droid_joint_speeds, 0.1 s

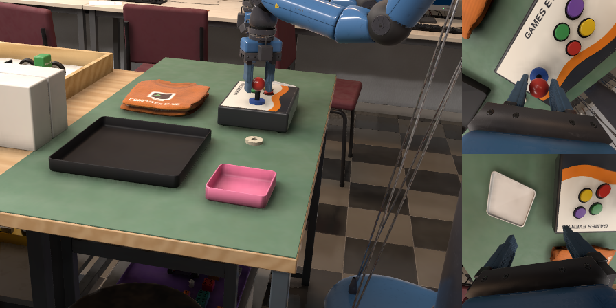R joints 10 15 93 0 -107 -10, 515 -291 126, 0 0 -100, 0 100 0, 94. L joints -33 22 77 0 -99 141, 491 -51 99, 0 0 -100, -95 -32 0, 44. Torso joints 818. Base. Camera 501 1420 528, 3 -92 -39, -100 -5 5

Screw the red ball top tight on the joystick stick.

[0.00, 0.00, 0.00, 0.00, 0.00, 0.00, 0.00, 0.01, 0.02, -0.03, 0.00, 0.00, 1.70, 0.96, 0.000, 0.000, 0.000, 0.00]
